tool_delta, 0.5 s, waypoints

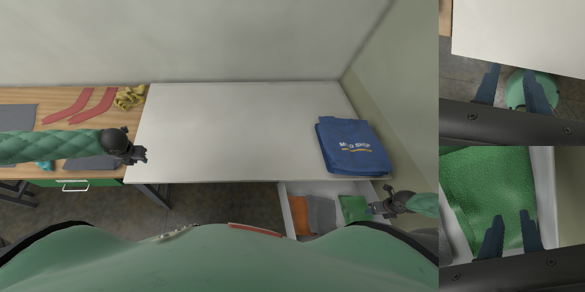R 751 918 179, 3 100 0, 100 -3 0, 22. L -345 684 349, 0 99 17, 100 0 0, 32. Base. Head 0 58. Camera 1677, 0 85 53, 100 0 0

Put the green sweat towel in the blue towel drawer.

R519466462483500500515 L500500500 B500500500 E500500
